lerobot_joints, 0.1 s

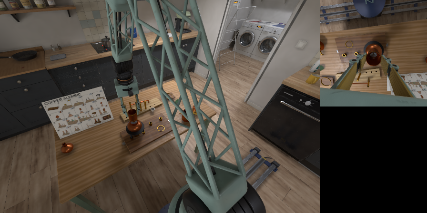R joints 2 34 120 0 27 13, 680 -20 265, 0 0 -100, 26 97 0, 57. Torso joints 223. Base. Camera 49 165 898, 61 -40 -68, -54 -84 0
{"j1.pos": 1.8, "j2.pos": 34.0, "j3.pos": 119.5, "j4.pos": 0.2, "j5.pos": 26.5, "j6.pos": 13.2, "grip.pos": 32, "t1.pos": 222.6, "forward.pos": 0.0, "left.pos": 0.0, "turn_left.pos": 0.0}

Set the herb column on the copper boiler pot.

{"j1.pos": 1.8, "j2.pos": 34.7, "j3.pos": 119.7, "j4.pos": 0.2, "j5.pos": 25.6, "j6.pos": 13.2, "grip.pos": 27, "t1.pos": 222.6, "forward.pos": 0.0, "left.pos": 0.2, "turn_left.pos": 0.0}
